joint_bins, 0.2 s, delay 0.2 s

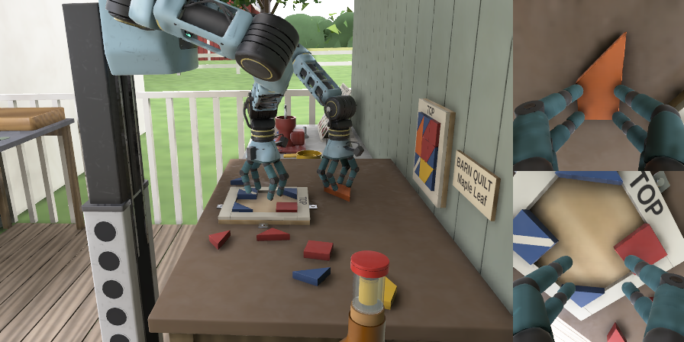R joints 72 18 -119 108 -120 65 -40, 294 -26 63, 0 1 -100, 78 -63 -1, 59, tips 18 -37 131, 19 38 131, -19 37 131, -19 -37 131. L joints 72 20 -115 65 -94 55 -93, 499 131 28, 0 0 -100, -81 -59 0, 34, tips 19 25 130, 19 -25 130, -19 -25 130, -19 25 130. Torso joints 894. Base. Camera 365 -1114 446, -8 95 -29, 100 7 -3

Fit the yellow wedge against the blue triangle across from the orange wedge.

126 156 136 125 133 124 159 133 128 128 128 128 128 128 128 128 128 128 128 128 134 133 128 139 127 131 133 45 128 128 128 128 128 128 128 128 128 128 128 128 128 128 128 128
